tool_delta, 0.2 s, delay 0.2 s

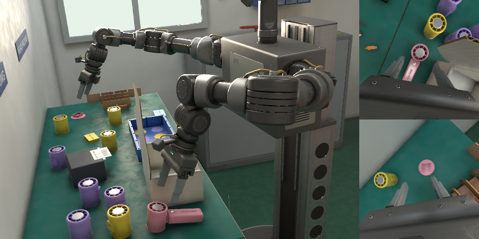R -482 572 1742, -45 89 4, 25 9 96, 60. L -72 585 916, -37 92 -13, -42 -4 91, 75. Base. Camera 697, -3 39 92, 100 7 0

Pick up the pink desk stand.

R519526523483500513500 L500500501 B500500500
